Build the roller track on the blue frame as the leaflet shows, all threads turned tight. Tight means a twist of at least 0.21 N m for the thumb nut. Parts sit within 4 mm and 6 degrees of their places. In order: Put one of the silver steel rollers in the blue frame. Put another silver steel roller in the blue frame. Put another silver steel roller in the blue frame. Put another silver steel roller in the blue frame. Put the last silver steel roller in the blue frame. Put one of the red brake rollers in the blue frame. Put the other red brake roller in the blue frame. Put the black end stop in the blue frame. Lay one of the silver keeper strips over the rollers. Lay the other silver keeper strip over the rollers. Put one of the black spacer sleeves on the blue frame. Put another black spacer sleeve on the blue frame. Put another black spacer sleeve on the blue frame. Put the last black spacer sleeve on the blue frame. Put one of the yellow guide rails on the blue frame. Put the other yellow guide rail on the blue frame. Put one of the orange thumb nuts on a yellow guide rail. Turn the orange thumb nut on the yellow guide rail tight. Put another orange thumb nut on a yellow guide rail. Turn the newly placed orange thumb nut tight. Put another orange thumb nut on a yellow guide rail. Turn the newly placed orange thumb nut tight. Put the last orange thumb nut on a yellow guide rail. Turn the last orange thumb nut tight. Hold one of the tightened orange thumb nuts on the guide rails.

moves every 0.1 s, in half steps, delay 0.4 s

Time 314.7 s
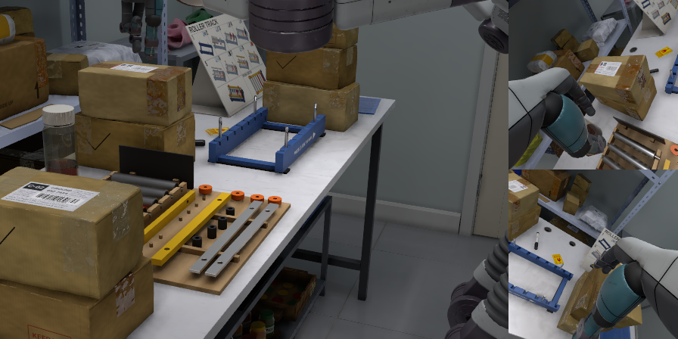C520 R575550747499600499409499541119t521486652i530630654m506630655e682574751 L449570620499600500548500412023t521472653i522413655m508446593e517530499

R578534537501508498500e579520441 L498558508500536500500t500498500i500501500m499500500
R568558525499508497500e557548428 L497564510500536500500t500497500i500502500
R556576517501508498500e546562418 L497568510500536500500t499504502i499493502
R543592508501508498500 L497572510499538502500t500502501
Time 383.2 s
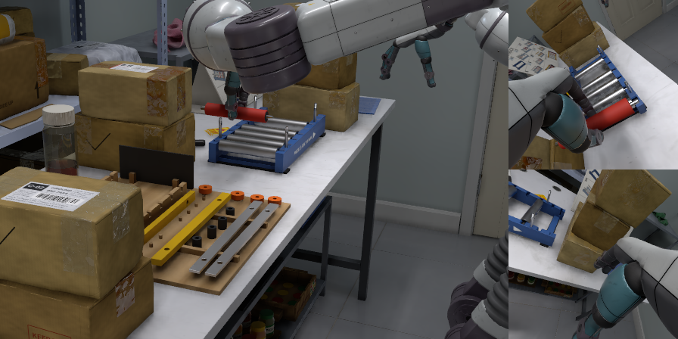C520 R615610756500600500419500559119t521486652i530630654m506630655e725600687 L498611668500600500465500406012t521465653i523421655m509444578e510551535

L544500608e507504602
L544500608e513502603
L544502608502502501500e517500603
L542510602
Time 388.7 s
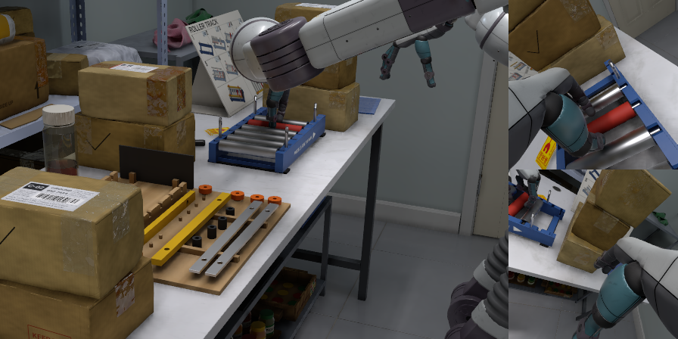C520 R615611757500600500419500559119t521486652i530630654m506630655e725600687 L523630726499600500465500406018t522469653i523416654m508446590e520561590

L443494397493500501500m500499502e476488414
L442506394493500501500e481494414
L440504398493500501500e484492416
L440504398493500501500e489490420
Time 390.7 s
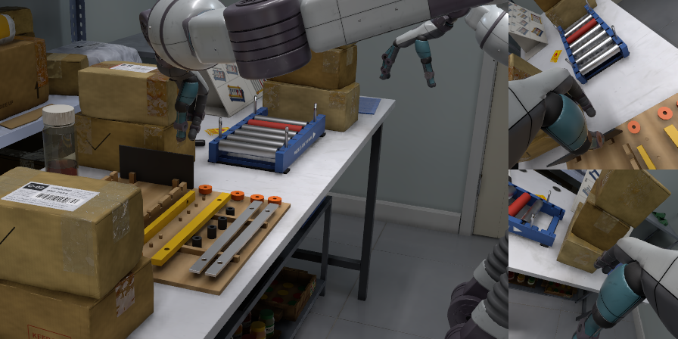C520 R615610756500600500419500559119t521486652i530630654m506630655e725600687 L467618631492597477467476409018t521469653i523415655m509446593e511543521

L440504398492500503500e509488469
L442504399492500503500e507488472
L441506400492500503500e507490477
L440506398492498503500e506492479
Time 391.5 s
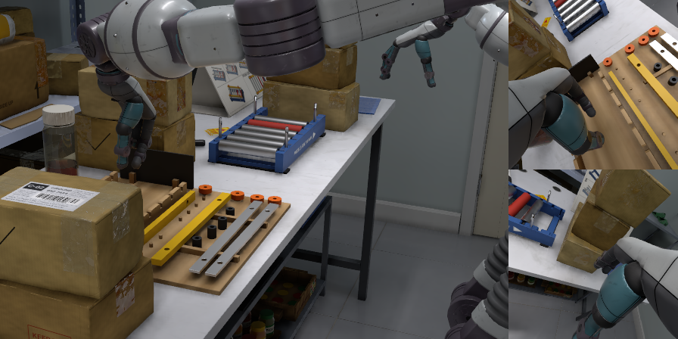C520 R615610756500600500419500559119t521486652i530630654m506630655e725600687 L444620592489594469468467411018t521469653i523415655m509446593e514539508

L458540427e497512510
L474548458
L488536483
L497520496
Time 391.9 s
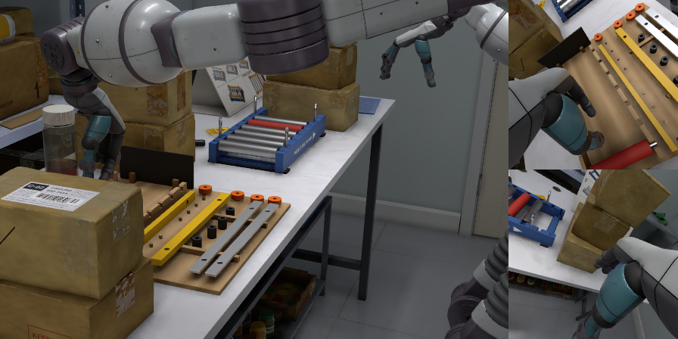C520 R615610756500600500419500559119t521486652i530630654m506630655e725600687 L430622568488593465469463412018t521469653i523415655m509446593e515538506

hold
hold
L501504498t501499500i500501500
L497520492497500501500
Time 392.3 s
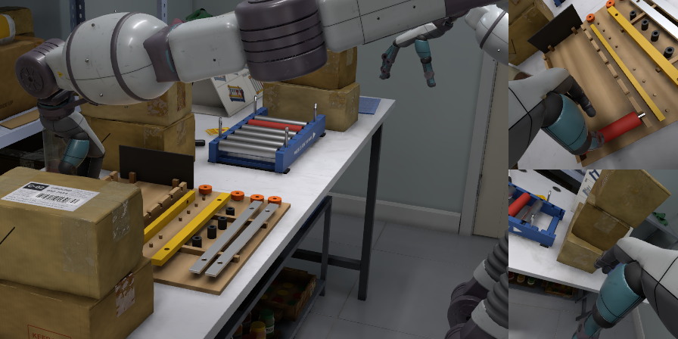C520 R615610756500600500419500559119t521486652i530630654m506630655e725600687 L425630560488592464469462413018t521469653i523415655m509446593e515541508

L493534487
L494544486
L494542486
L496532487
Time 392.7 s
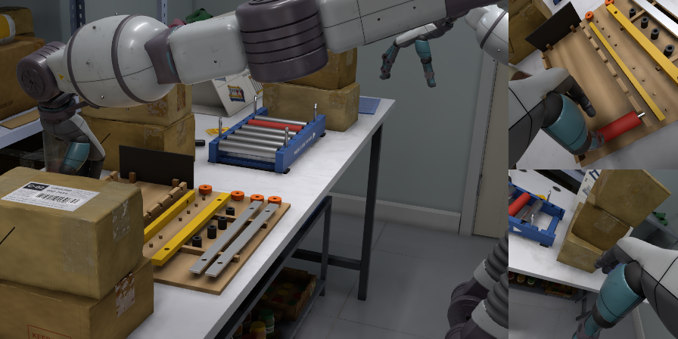C520 R615610756500600500419500559119t521486652i530630654m506630655e725600687 L425630560487592464469461413018t521468653i523416655m509446593e515542508

L496520491
L496512494
L500514496
L498512495
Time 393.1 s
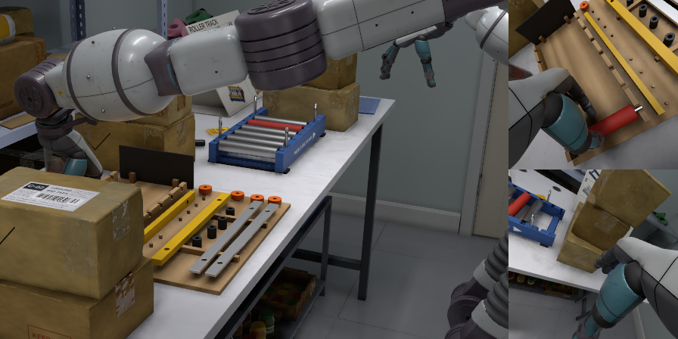C520 R615610756500600500419500559119t521486652i530630654m506630655e725600687 L424639557487592463469461413017t522468653i523416655m509446593e515546511

L497512496
L499508497
hold
Lt499499499
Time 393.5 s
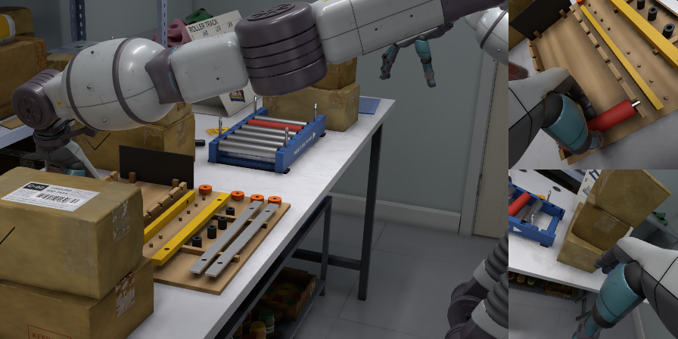C520 R615610756500600500419500559119t521486652i530630654m506630655e725600687 L424641556487592463469461413017t522468653i523416655m509446593e515547512

Li499498501
Li500500501
Lt500500501i500503500
Lt500501500i500505500
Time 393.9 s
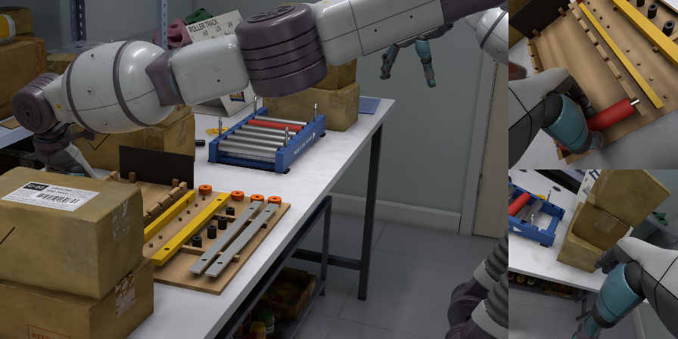C520 R615610756500600500419500559119t521486652i530630654m506630655e725600687 L423643555487592463469461413017t522468654i523417654m509446593e515548513

Li500505500
Lt500498500i500499500
Lt501491499i501504499m500500499
Lt501485497i501509497m500501496
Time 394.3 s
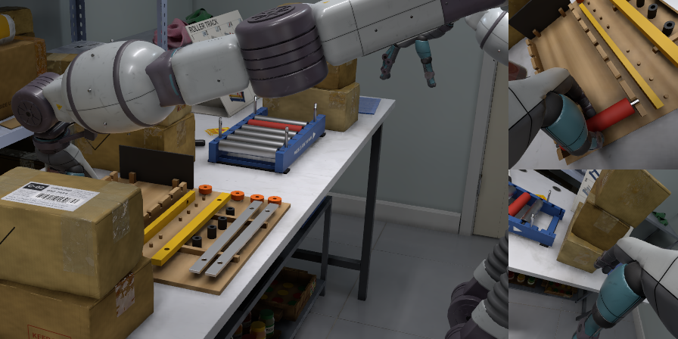C520 R615610756500600500419500559119t521486652i530630654m506630655e725600687 L423642555487592463469461413016t521468653i523418655m509446593e515548513

Lt501483496i502514496
L500500500m500500496
L500488500i502515496m500500496
L500474500m500500496
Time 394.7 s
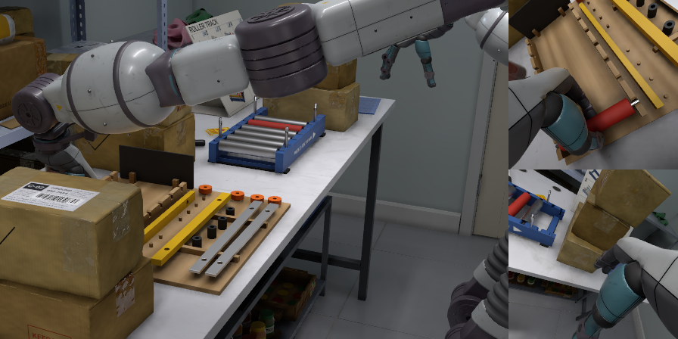C520 R615610756500600500419500559119t521486652i530630654m506630655e725600687 L423643555487592463469461413014t521467653i523421655m509446592e515548513

L499460502m500500496e497474483
L501448503e498470481
L501426503t502485496m500500496e499464475
L505406507503500499500e502458470
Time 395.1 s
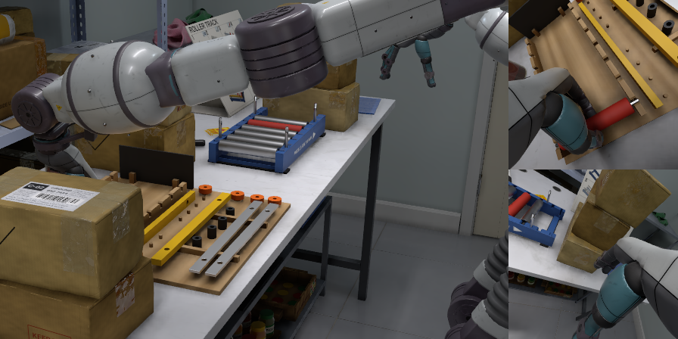C520 R615610756500600500419500559119t521486652i530630654m506630655e725600687 L423642555487592463469460413012t521466653i523421655m509446587e515547511

L520404528m500500496e505460469
L537418550504500497500e506468471
L554448575504500496500e505482480
L564474586506500496500m500498498e505496487
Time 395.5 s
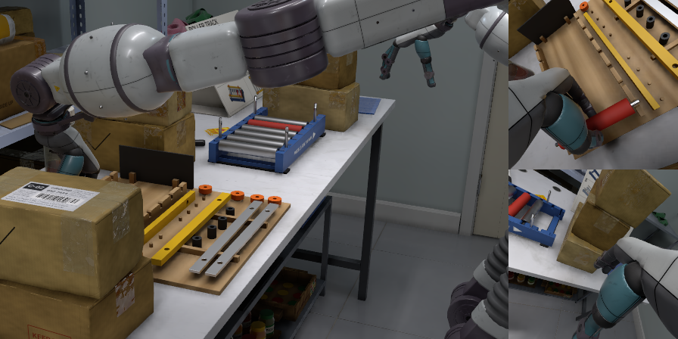C520 R615610756500600500419500559119t521486652i530630654m506630655e725600687 L423629555486592463470460413012t521466653i523421655m509446583e515539506

L566490596e503502495
L566494594505500498500e499504502
L568498595506500496500e498508508
L568494595506500496500e496508512
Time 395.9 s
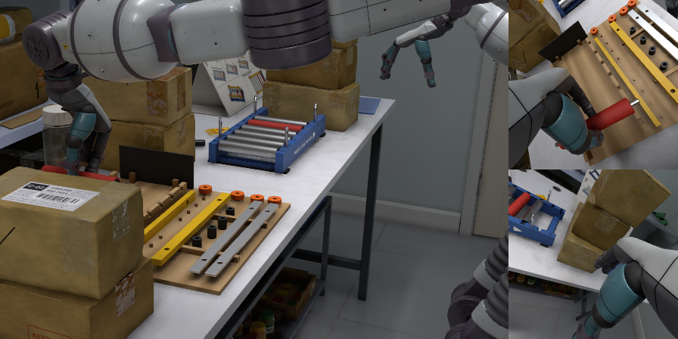C520 R615610756500600500419500559119t521486652i530630654m506630655e725600687 L432615567487593465469463412012t521466653i523421655m509446580e517535501

L568498595506500496500e495510515
L568498595506500496500e495512520
L566494594508500497500e494510521
L566494594508500497500e492510525
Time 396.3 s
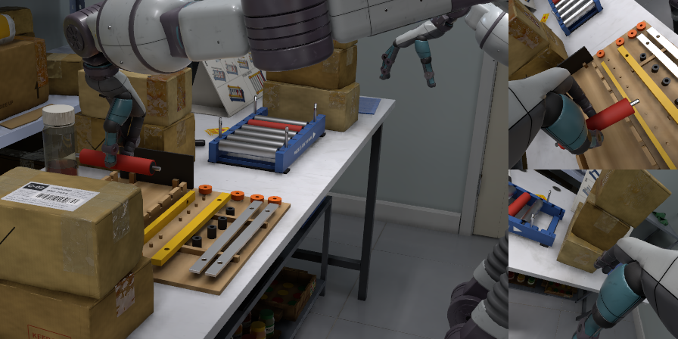C520 R615610756500600500419500559119t521486652i530630654m506630655e725600687 L445614586488594469468466411013t521466653i523421655m509444578e516536502

L569498593508500497500e490512529
L568496595506502496500e489512535
L566496594506502496500e490514538
L566496594508500497500e488514541
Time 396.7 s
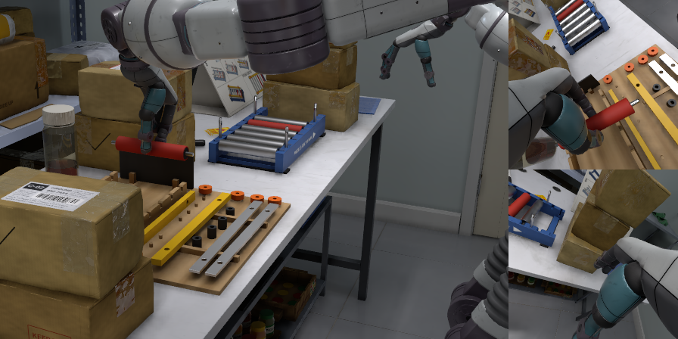C520 R615610756500600500419500559119t521486652i530630654m506630655e725600687 L458613603489595472468470410013t521466653i523421655m509444578e515538506

L566494594508500497500e490514542
L564494595508500497500e489514548
L562494599508500497500e487514556
L558498599508500497500e489516562
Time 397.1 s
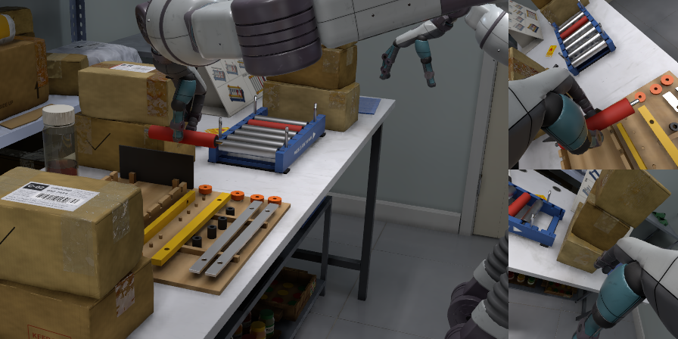C520 R615610756500600500419500559119t521486652i530630654m506630655e725600687 L474613625491597476467475409013t521466653i523421655m509444578e512541515

L553498603508502497500e490516569
L548498605508502497500e489516575
L545500606506500496500e491516579
L545500606506500496500e495516580
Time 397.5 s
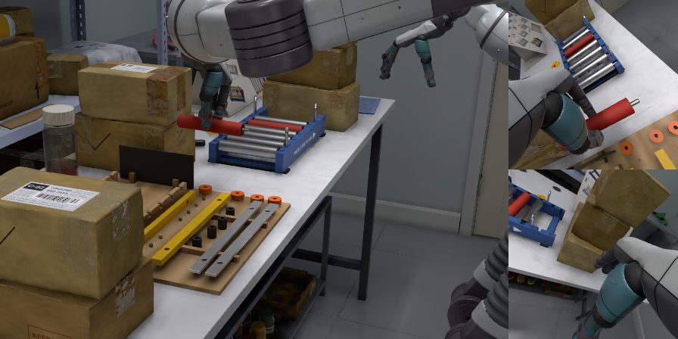C520 R615610756500600500419500559119t521486652i530630654m506630655e725600687 L485612642493598481467479408013t521466653i523421655m509444578e511543523

L544494608507500499500e498512584
L544500608507500499500e500514583
L544500608507500499500e504514585
L542498607507500499500e508512587
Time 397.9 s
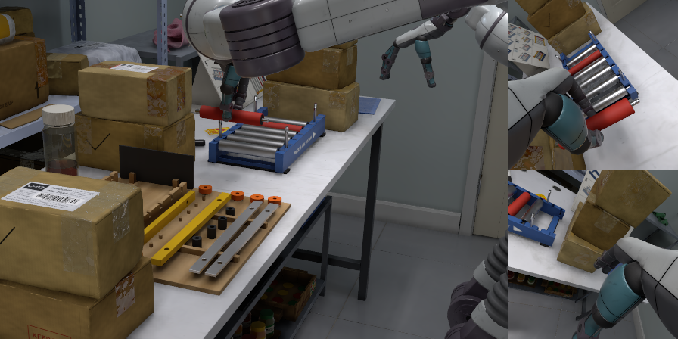C520 R615611756500600500419500559119t521486652i530630654m506630655e725600687 L496612663495599485466484407013t521466653i523421655m509444578e508546538

L545498606507500499500e509510588
L545500606508500497500e514510588
L545498606507502499500e517508590
L544496608507500499500t503486497e523506592
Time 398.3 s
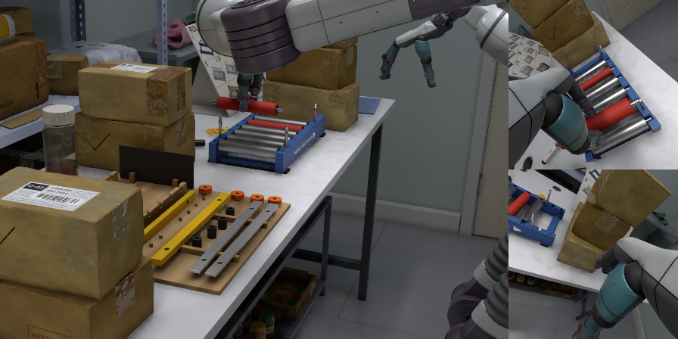C520 R615610756500600500419500559119t521486652i530630654m506630655e725600687 L505612685496599489465489407013t521466653i523421655m509444578e508549556

L544498608507500499500e526506594
L542500607e531504594
L542500607506500501500e534502596
L544500608507500499500e539502596
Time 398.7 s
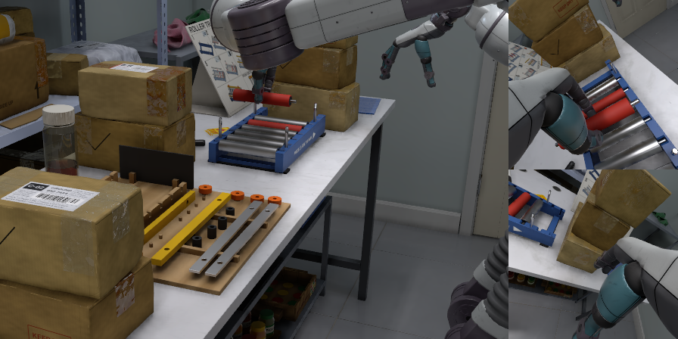C520 R615610756500600500419500559119t521486652i530630654m506630655e725600687 L515612710498600494465494407013t521466653i523421655m509444578e512551580

L542508602e544502594
L540520594504500500500e550508588
L526534567e542514564
L515540537e531518536
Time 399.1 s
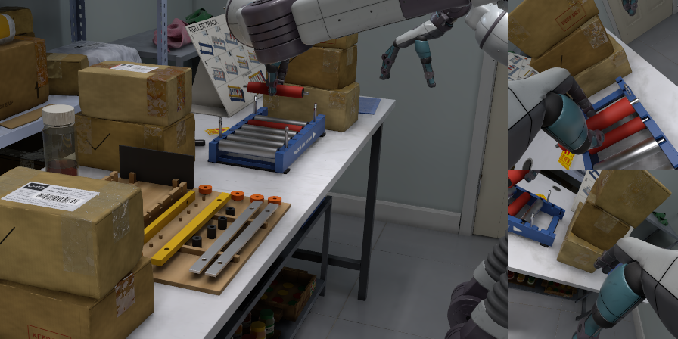C520 R615610756500600500419500559119t521486652i530630654m506630655e725600687 L524612732499600497465497406013t522466653i523421655m509444578e520551600

L504530511e514514512
Le504504502
hold
hold
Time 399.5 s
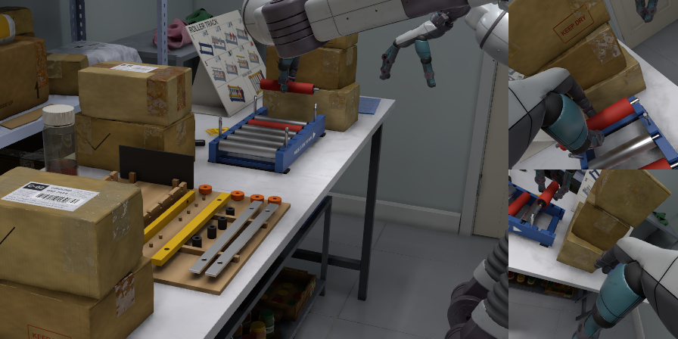C520 R615611757500600500419500559119t521486652i530630654m506630655e725600687 L531615748500600499464499407013t522466653i523421655m509444578e527553613

L498518499
L499540497
L500558496
L497560496
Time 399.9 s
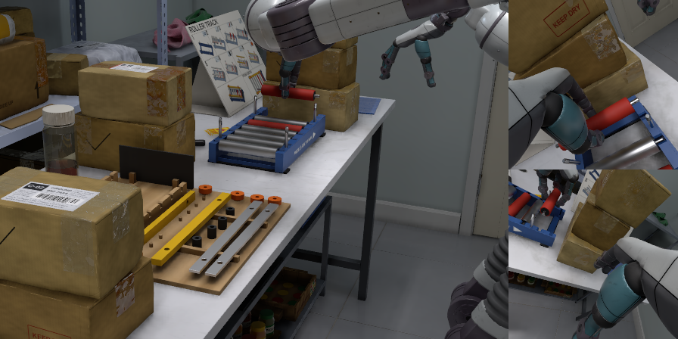C520 R615610756500600500419500559119t521486652i530630654m506630655e725600687 L532619750500600500465500406013t522466653i523421655m509444578e529554614

L498552499
L500540500
L502526501
L501520498e505504503
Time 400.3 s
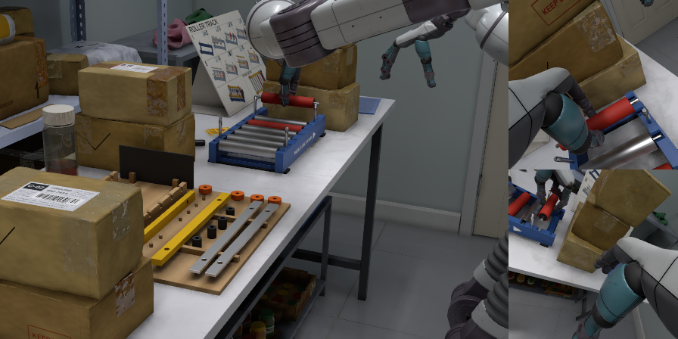C520 R615610756500600500419500559119t521486652i530630654m506630655e725600687 L532628749500600500465500406013t522466653i523421655m509444578e532560615

L500516500e503502504
L498516499e503504504
Le502506501
L498502499
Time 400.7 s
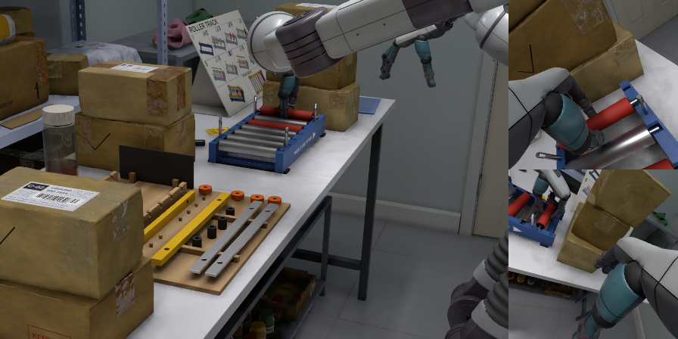C520 R615610756500600500419500559119t521486652i530630654m506630655e725600687 L532636749500600500465500406013t522466653i523421655m509444578e534563616

hold
L499500497
L499502497t501489498i502512497
Lt500496499i500504499
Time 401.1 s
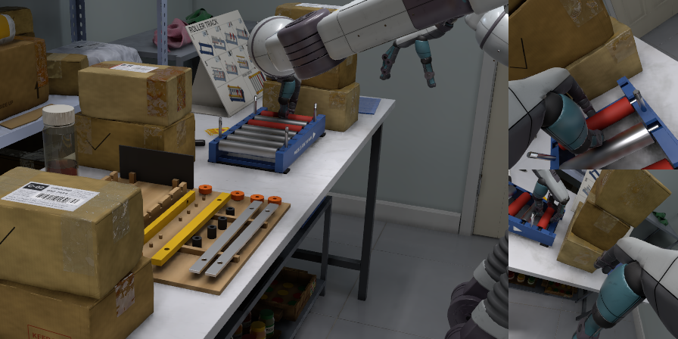C520 R615611756500600500419500559119t521486652i530630654m506630655e725600687 L532638750500600500465500406013t522466653i523421655m509444578e535563616

Lt500501500i500499500
hold
Lt500502500
Li500500499
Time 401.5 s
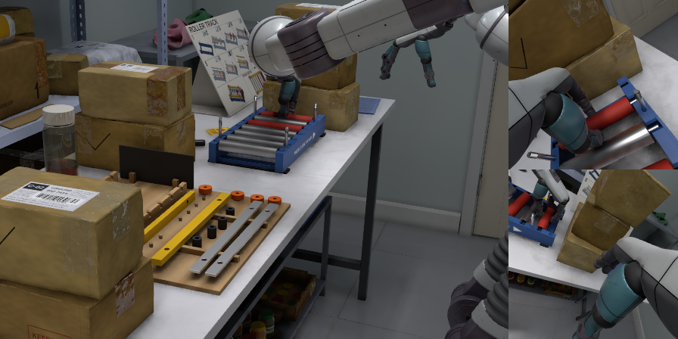C520 R615610756500600500419500559119t521486652i530630654m506630655e725600687 L532638750500600500465500406013t522466653i523421655m509444578e535563616

Lt501505500i500498499
Lt501506500
Lt501507500i500498500
Lt501508501
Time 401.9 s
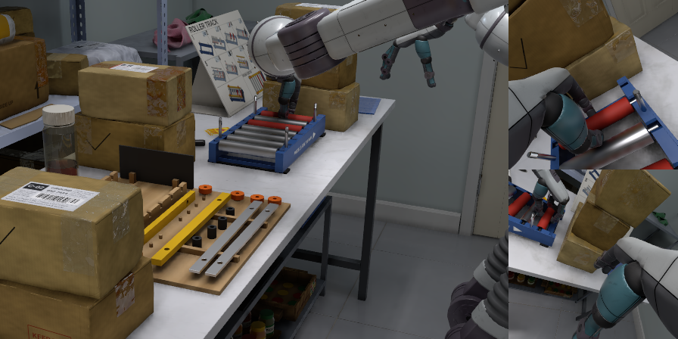C520 R615610756500600500419500559119t521486652i530630654m506630655e725600687 L532638749500600500465500406014t521465653i523418655m509444578e535563616

L497500496t501508501
L497482496t501509501
L497460496
L496430496t501508501
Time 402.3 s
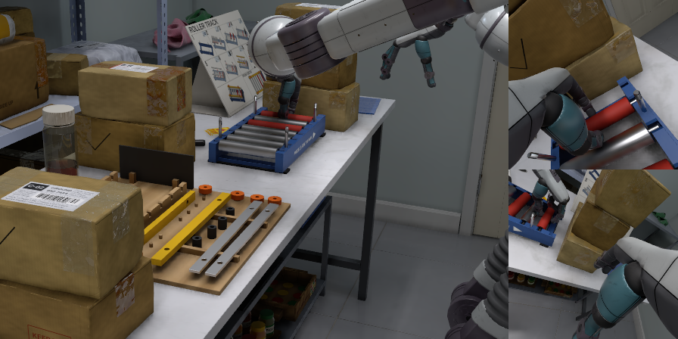C520 R615610756500600500419500559119t521486652i530630654m506630655e725600687 L532638750500600500465500406016t522466652i523417654m509444578e535563617

L496410491503498499500t500504501m500500501e463460477
L485404472t499496500i499499500m500501506e450456457
L470416444501496498500t499494500m500501507
L454448418501496498500t499494500i500499500m500500507e442474412
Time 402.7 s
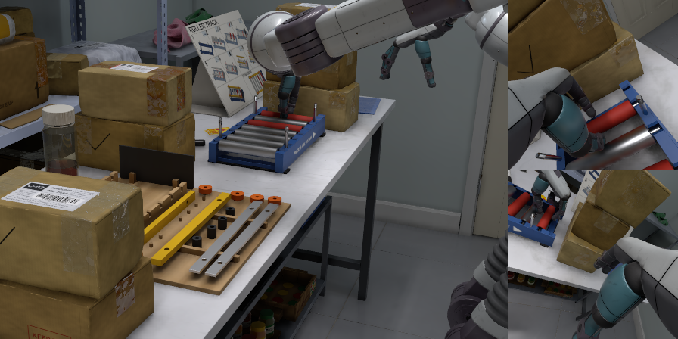C520 R615610756500600500419500559119t521486652i530630654m506630655e725600687 L531631749499600500465500406024t523474653i523416655m509444578e532560615

L444478402502494496500m500499505e447484397
L439498395502494496500m500498504e454498391
L440506393502494496500m500500503e464508390
L441506396501494498500m500500503e472510392
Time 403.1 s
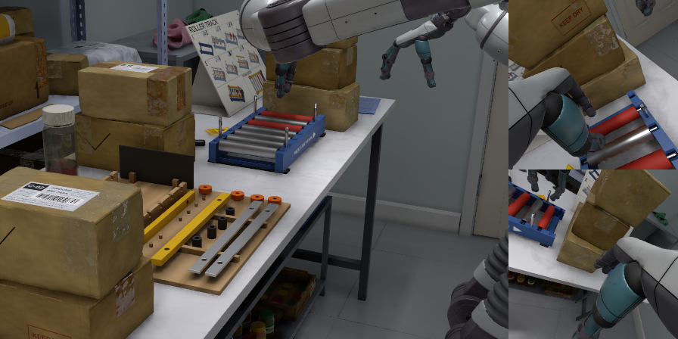C520 R615611757500600500419500559119t521486652i530630654m506630655e725600687 L526614740499600501467501406020t522470653i523415655m509445585e521553602

L441504396501494498500e479506395
L442508394502494496500m500500502e484508395
L440508393502494496500e488506395
L441506396503494499500m500501501e493504398
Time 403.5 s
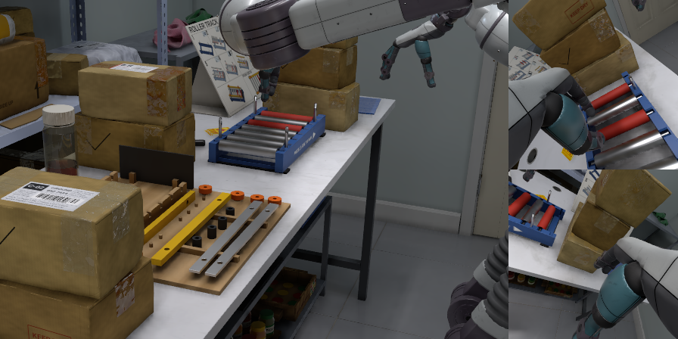C520 R615610756500600500419500559119t521486652i530630654m506630655e725600687 L514614718500600503471503404019t522469654i523415655m509444589e513553580

L440504398503494499500m500501501e498502402
L443506397501494498500e501502404
L443508395502494496500m500501501e505502406
L443504395501494498500
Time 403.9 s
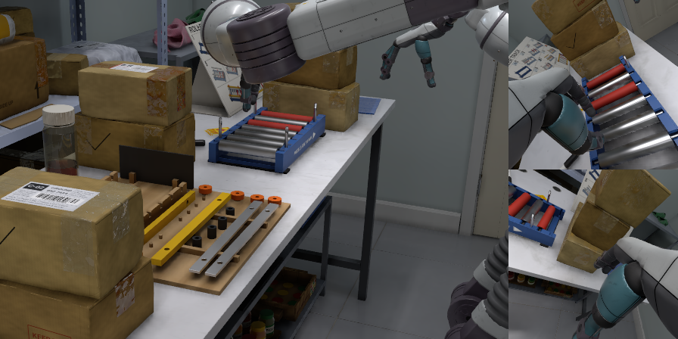C520 R615610756500600500419500559119t521486652i530630654m506630655e725600687 L502616697501600506476506403019t522469654i523415655m509444591e510554558

L442500394503494499500
L443502395503494499500
L443502395501494498500e517494419
L445502396501494498500e517490423
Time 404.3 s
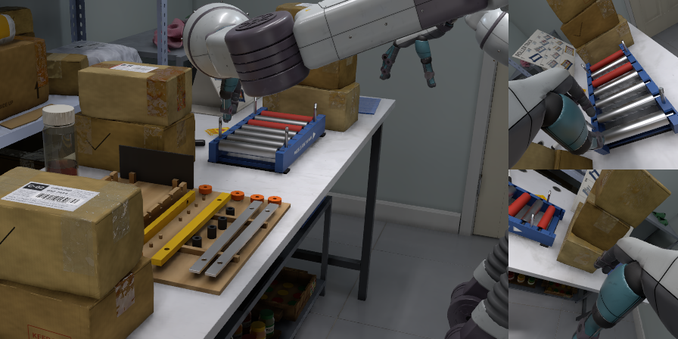C520 R615610756500600500419500559119t521486652i530630654m506630655e725600687 L490617676502600507480508402019t522469654i523415655m509446592e511555539

L443500395501494498500e519490427
L442504394501494498500e521496432
L436502400501494498500e516494446
L422508424501496498500e507498477
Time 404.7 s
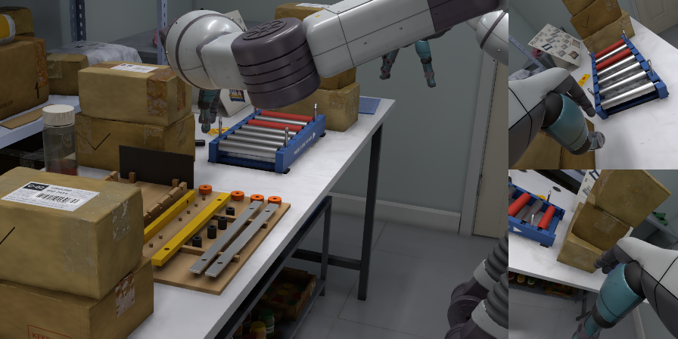C520 R615610756500600500419500559119t521486652i530630654m506630655e725600687 L480617657502600509484509402019t522469654i523415655m509446592e514555526

L411512455501496498500e496502512
L419510488e487504538
L437510509e485502546
L466506514499500502500
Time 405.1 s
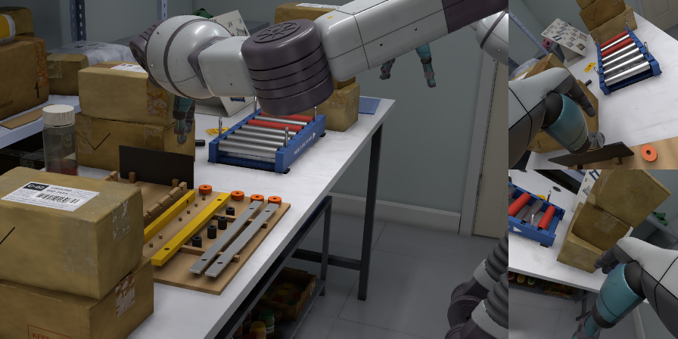C520 R615610756500600500419500559119t521486652i530630654m506630655e725600687 L467617637503599511488511401019t522469654i523415655m509446592e518553512

hold
L500500500
hold
L500502500t500497499i500501500
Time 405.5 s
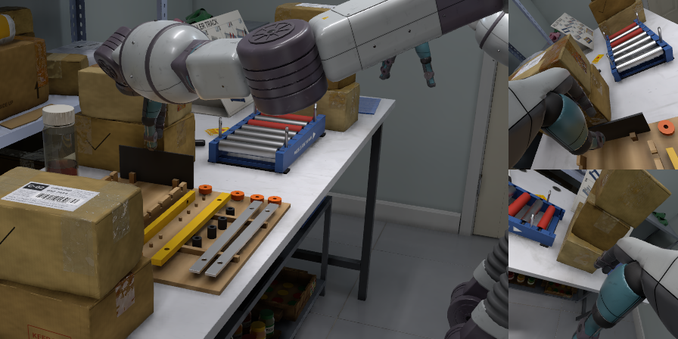C520 R615610757500600500419500559119t521486652i530630654m506630655e725600687 L452620634504599511489512401019t522469654i523415655m509446592e516554517

L504520511t500494499i500504500
L508536520t500495500
L509542518i500504500
L503534508t500497500i501504500
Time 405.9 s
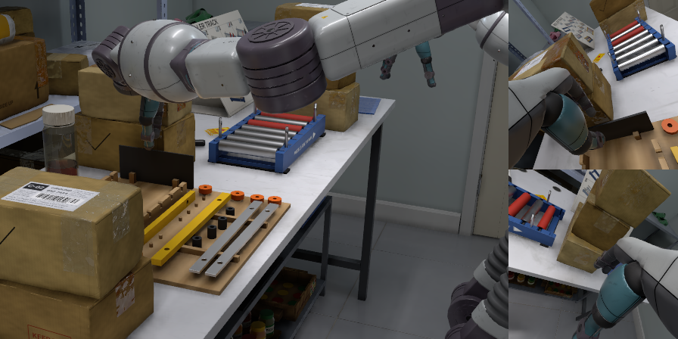C520 R615610756500600500419500559119t521486652i530630654m506630655e725600687 L451620634503599511489511401018t522469653i523415655m509446592e516554518

L501528503t500496500i501504500
L500524500t499500500i500499500
L500514500t500496499i500503499
Lt501491498i501508498m500500496
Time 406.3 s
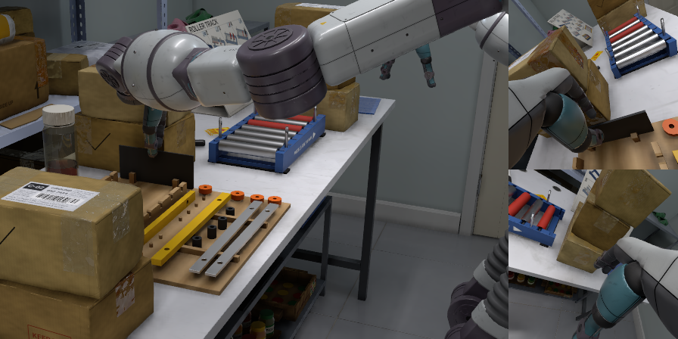C520 R615610757500600500419500559119t521486652i530630654m506630655e725600687 L453627637503599511489511401011t522464653i523420655m509446592e516558522

Lt501485496i502514496
Lm500500496
Lt499506502i499493502m499500504
Lt499505502i499494502m499500504
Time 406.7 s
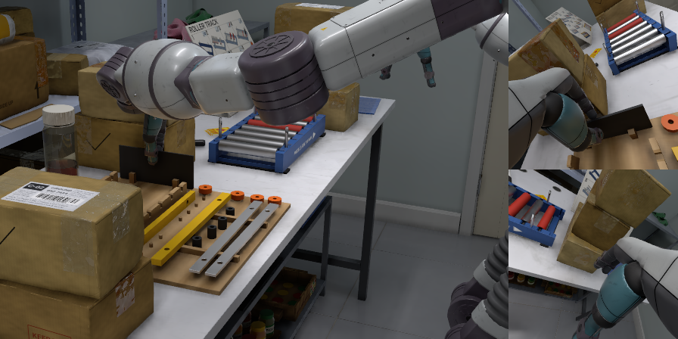C520 R615610756500600500419500559119t521486652i530630654m506630655e725600687 L453630637503599511489512401004t522459652i524424654m509446592e517560522

Lt500499500i500501500m500500501
Lt501488496i502512496m500500496
Lt501486496i502513496
Lt500505501i499492502m500500503
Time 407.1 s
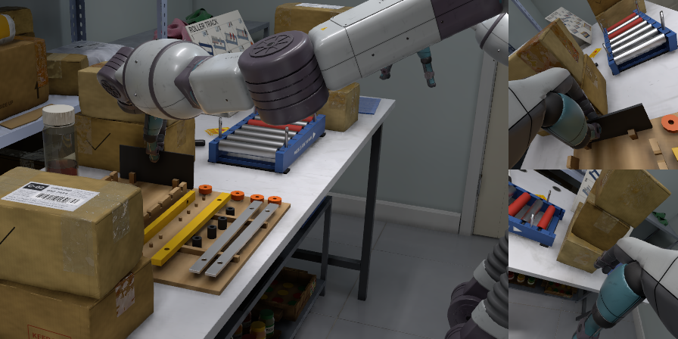C520 R615610756500600500419500559119t521486652i530630654m506630655e725600687 L453630637503599511489511401000t522456652i524426654m508446592e517560522

Lt500500501i499497501m500500503
Lt501494499i501504499m500500499
Lt501488496i502512496
Lt501489496m500500496
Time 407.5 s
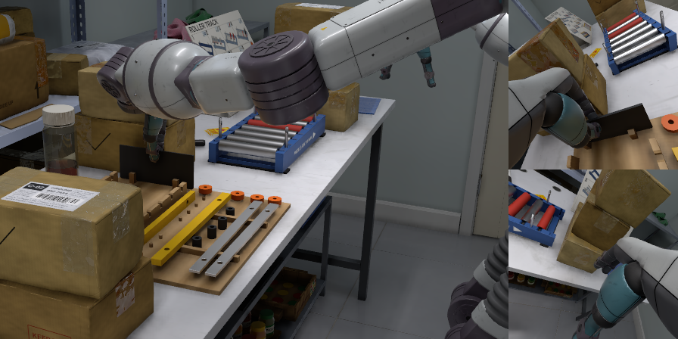C520 R615610756500600500419500559119t521486652i530630654m506630655e725600687 L453630637503599511489511401000t522451651i525431652m508446588e517560522

Lt501490496m500500496
Li501509497m500500496
Lm500500496
Lm500500496
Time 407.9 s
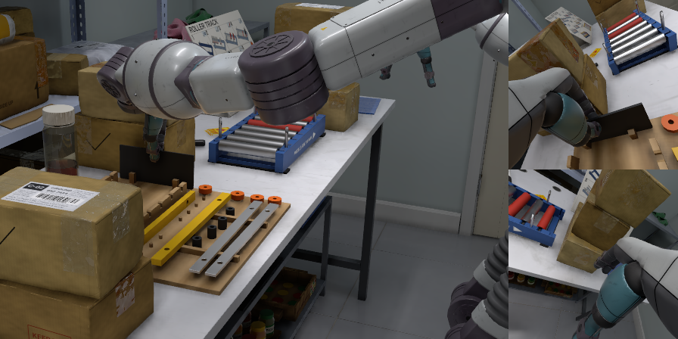C520 R615610756500600500419500559119t521486652i530630654m506630655e725600687 L453630637503599511489511401000t522450651i525430653m508446588e517560522

Lm500500496
L500496500
L500484500t501490497m500499497
L501472498
